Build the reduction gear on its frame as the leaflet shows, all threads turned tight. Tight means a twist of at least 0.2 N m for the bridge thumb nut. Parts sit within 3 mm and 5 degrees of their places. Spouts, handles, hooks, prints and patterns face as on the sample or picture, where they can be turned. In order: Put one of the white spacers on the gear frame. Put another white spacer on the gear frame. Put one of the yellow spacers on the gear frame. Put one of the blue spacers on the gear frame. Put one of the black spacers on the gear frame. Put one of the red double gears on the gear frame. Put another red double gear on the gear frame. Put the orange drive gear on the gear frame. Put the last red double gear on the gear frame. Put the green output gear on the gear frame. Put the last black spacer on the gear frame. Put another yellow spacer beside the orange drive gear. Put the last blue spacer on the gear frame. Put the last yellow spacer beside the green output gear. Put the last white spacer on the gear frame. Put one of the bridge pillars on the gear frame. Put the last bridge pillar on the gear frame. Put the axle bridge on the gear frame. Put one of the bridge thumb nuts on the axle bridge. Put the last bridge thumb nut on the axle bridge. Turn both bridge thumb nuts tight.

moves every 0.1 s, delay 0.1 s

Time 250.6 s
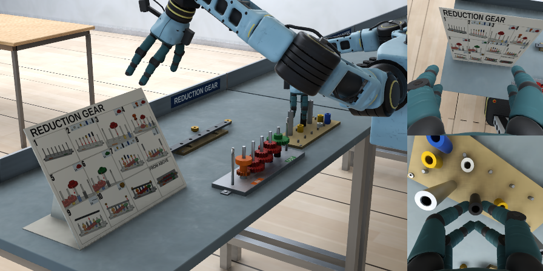C520 R581670779500600500493500400013t518486630i519516631m481504627r481493627e648598747 L473584592458588521544500590112t519566631i519434631m481434631r481566631e548569535

R500460499500501500500
R499458495
R497459491500502500500
R494463485
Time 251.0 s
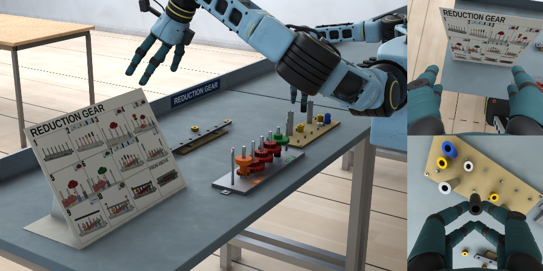C520 R581656778500600500492500400013t518486630i519516631m481504628r481493627e650593747 L473584592458588521544500590112t519566631i519434631m481434631r481566631e549569535

R491468480500502500500
R487476472
R483483464500502500500e490490498
R479489456
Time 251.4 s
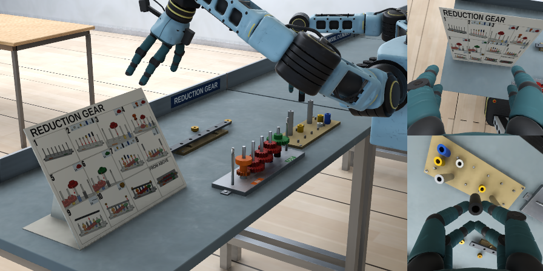C520 R577646770500600500489500401013t518486630i519516631m481504628r481493627e650589747 L473584592458588521544500590112t519566631i519434631m481434631r481566631e548569535

R476493450499502500500
R474496446499502500500
R473497444499503500500
R473497444500503500500e471492492
